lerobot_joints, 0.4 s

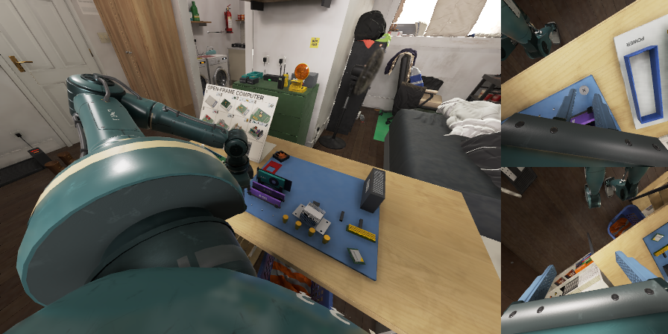R joints 113 67 -81 123 -65 109 -119, 328 -268 295, 1 1 -100, 0 100 1, 110. L joints 50 105 -74 132 82 -66 13, 253 415 49, 0 0 -100, 29 96 0, 32. Torso joints 379. Base. Head 57 40. Camera 75 71 496, 42 64 -64, 84 -54 0
{"right_j1.pos": 113.5, "right_j2.pos": 66.8, "right_j3.pos": -80.8, "right_j4.pos": 122.9, "right_j5.pos": -64.6, "right_j6.pos": 109.4, "right_j7.pos": -118.6, "right_grip.pos": 100, "left_j1.pos": 50.2, "left_j2.pos": 105.5, "left_j3.pos": -74.2, "left_j4.pos": 131.8, "left_j5.pos": 82.0, "left_j6.pos": -66.2, "left_j7.pos": 12.7, "left_grip.pos": 29, "t1.pos": 378.8, "forward.pos": 0.0, "left.pos": 0.0, "turn_left.pos": 0.0, "pan.pos": 57.1, "tilt.pos": 40.0}

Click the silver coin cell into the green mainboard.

{"right_j1.pos": 113.5, "right_j2.pos": 66.8, "right_j3.pos": -80.8, "right_j4.pos": 122.8, "right_j5.pos": -64.6, "right_j6.pos": 109.3, "right_j7.pos": -118.6, "right_grip.pos": 100, "left_j1.pos": 49.4, "left_j2.pos": 104.4, "left_j3.pos": -75.1, "left_j4.pos": 131.1, "left_j5.pos": 80.8, "left_j6.pos": -65.1, "left_j7.pos": 13.2, "left_grip.pos": 29, "t1.pos": 378.8, "forward.pos": 0.0, "left.pos": 0.1, "turn_left.pos": 0.0, "pan.pos": 57.1, "tilt.pos": 40.0}
